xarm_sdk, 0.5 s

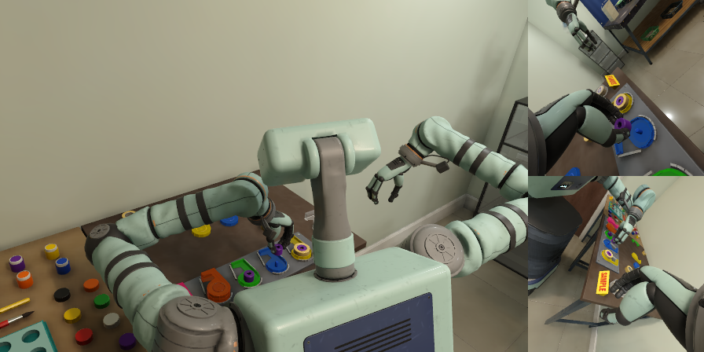R 421 -364 122, 0 0 -100, 26 97 0, 30, tips 12 18 105, 18 61 105, 3 60 106. L 412 -57 61, 1 0 -100, -28 96 0, 16, tips 13 -25 104, 17 -54 105, 3 -54 105. Base. Camera -262 341 689, 78 -40 -49, -43 -90 6
right.set_servo_cartesian([421.5, -363.8, 122.2, 179.9, -0.1, 165.2])
right.set_gripper_position(318)
right.move_thumb(12.1, 17.8, 104.6)
right.move_index(18.0, 60.6, 105.3)
right.move_middle(3.1, 60.5, 105.7)
left.set_servo_cartesian([411.7, -56.6, 61.5, -179.7, 0.5, -163.8])
left.set_gripper_position(173)
left.move_thumb(13.3, -24.8, 103.8)
left.move_index(17.5, -53.8, 104.7)
left.move_middle(3.4, -54.0, 104.9)
base.move(0.0, 0.0, 0.0)

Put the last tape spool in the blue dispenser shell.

right.set_servo_cartesian([421.6, -364.1, 122.0, 179.9, -0.1, 165.2])
right.set_gripper_position(319)
right.move_thumb(12.2, 17.1, 104.6)
right.move_index(18.1, 60.8, 105.3)
right.move_middle(3.9, 61.2, 105.7)
left.set_servo_cartesian([402.5, -51.6, 49.7, -179.8, -0.1, -165.1])
left.set_gripper_position(16)
left.move_thumb(14.3, -37.5, 100.2)
left.move_index(17.0, -45.5, 102.3)
left.move_middle(3.5, -49.7, 103.4)
